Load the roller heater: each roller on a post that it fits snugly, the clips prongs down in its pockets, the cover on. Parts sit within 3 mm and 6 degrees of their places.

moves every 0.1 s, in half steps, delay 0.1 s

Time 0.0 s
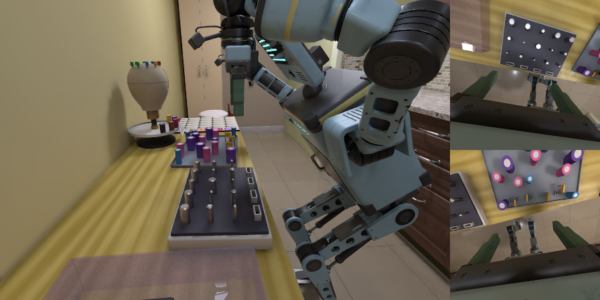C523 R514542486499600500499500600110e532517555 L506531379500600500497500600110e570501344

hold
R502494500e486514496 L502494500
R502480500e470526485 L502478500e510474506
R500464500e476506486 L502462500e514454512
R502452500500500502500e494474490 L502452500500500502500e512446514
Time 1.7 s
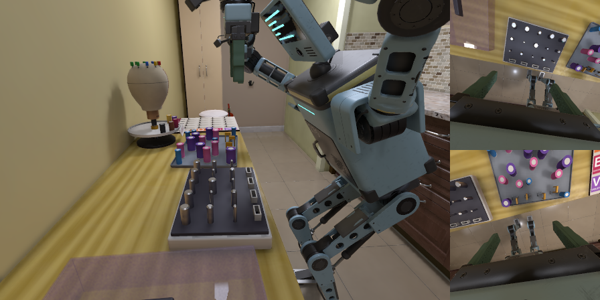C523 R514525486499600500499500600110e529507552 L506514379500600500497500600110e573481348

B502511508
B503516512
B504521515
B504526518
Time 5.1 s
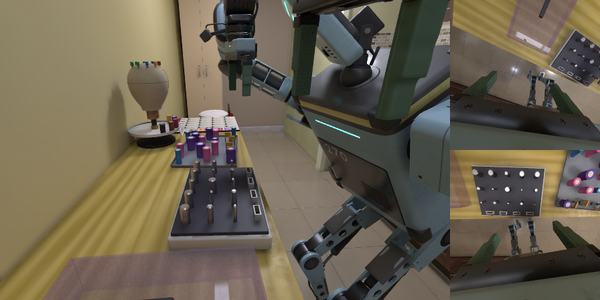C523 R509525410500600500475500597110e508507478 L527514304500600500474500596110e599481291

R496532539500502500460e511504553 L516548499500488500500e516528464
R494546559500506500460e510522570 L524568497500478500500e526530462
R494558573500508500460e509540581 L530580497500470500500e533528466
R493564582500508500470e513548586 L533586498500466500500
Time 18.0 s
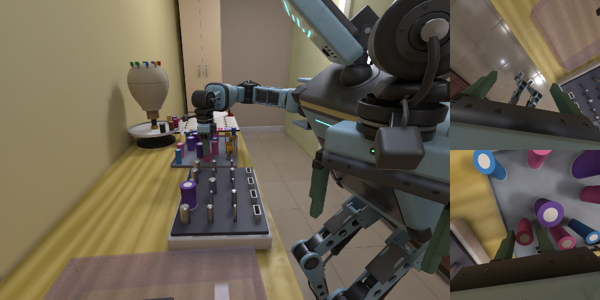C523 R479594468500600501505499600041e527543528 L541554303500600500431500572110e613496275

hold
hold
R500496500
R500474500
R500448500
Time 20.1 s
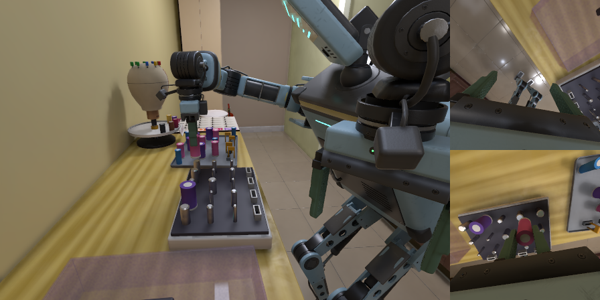C523 R475562406500600501497499600031e501525476 L541554303500600500431500572110e613496275

R495528430
R497538465
R498530488
R499514498
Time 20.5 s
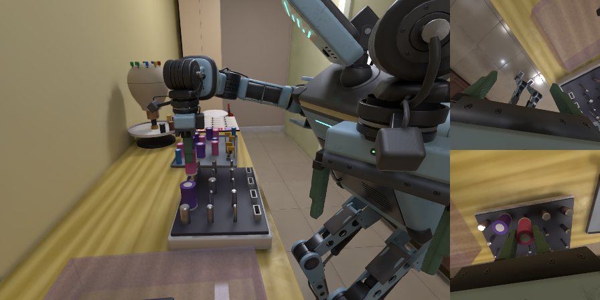C523 R474567390499600501495499600031e500526461 L541554302500600500431500572110e613496275

hold
hold
hold
R500506500
R500512500
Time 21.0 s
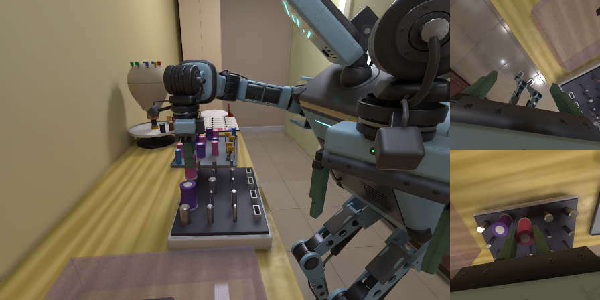C523 R474569390499600501495499600031e500527461 L541554303500600500431500572110e613496275

R501518502
R501520502
R500528500
R499536498501500497500
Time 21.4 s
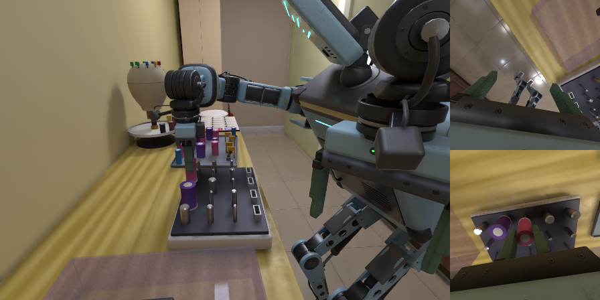C523 R474572390499600501495499600031e500529462 L541554303500600500431500572110e613496275

R500542500
R500544500
R500542500
R500538500
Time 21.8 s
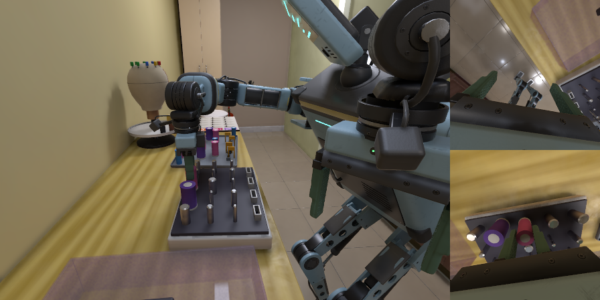C523 R474579390500600501495499600031e499533462 L541554303500600500431500572110e613496275

R500524500
R500516500500500500500
hold
hold
R500510500
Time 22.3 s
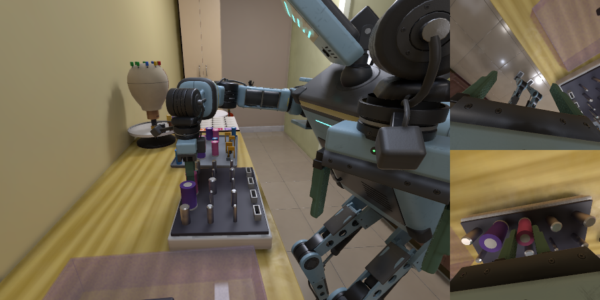C523 R474582390500600501495499600031e499534462 L541554303500600500431500572110e613496275

R500506500500500500510
R500506500500500500509
hold
R500498500
R500494500
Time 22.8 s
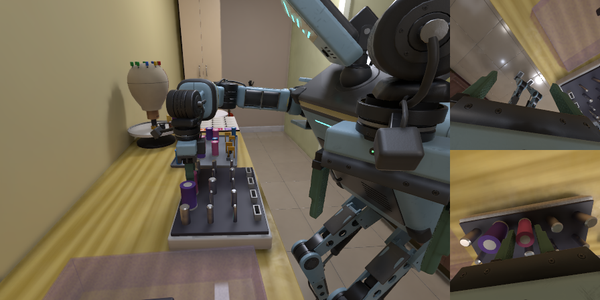C523 R474583390500600501495499600040e499535462 L541554303500600500431500572110e613496275

R500476500
R500452500
R499426503
R499416511500500500510
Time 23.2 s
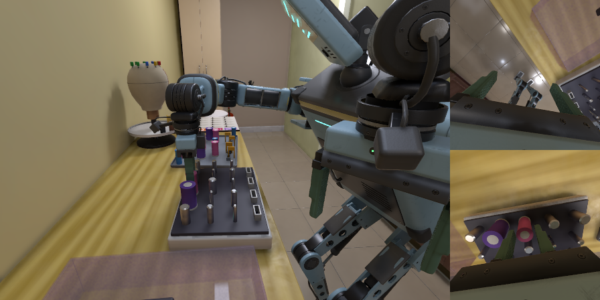C523 R474578390500600501495499600040e499532462 L541554303500600500431500572110e613496275

R498440545
R496474581e504484572
R496498600
R497510602
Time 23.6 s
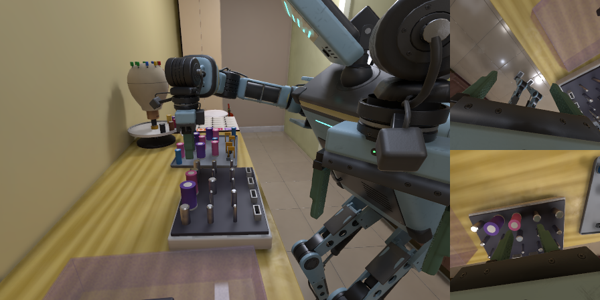C523 R473565400499600501495499600050e500526470 L541554302500600500431500572110e613496275

R497516602
R496514600
R496514600
R497516602
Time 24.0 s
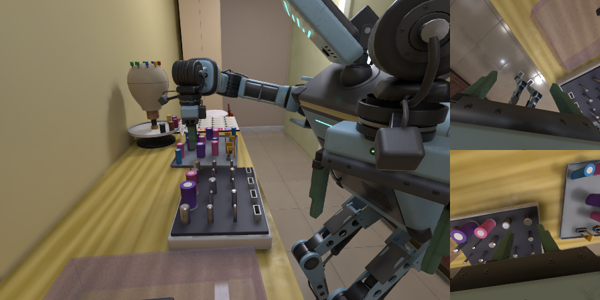C523 R473567422499600501495499600050e504529491 L541554303500600500431500572110e613496275

R497514602e536514579
R497514602e541510577
R496514600e544512572
R496514600500502500500e543514564
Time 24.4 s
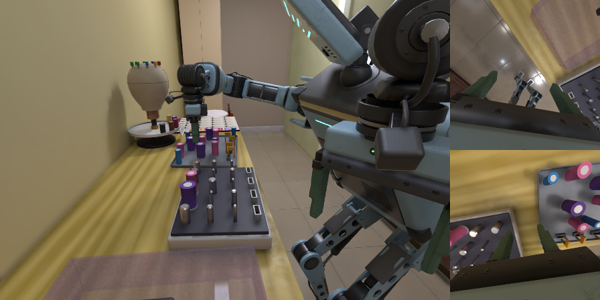C523 R472571445499600501495499600050e512533509 L541554303500600500431500572110e613496275

R496514600e547518563
R496518598e547518556
R496530594e547516550
R497542583
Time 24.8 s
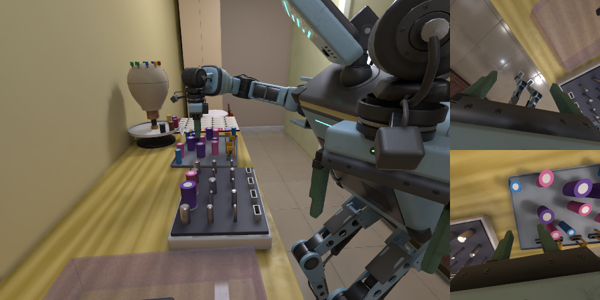C523 R471574467499600500496500600050e522536523 L541554303500600500431500572110e613496275

R498544553500500500500
R498540521
R499528504
R500512500
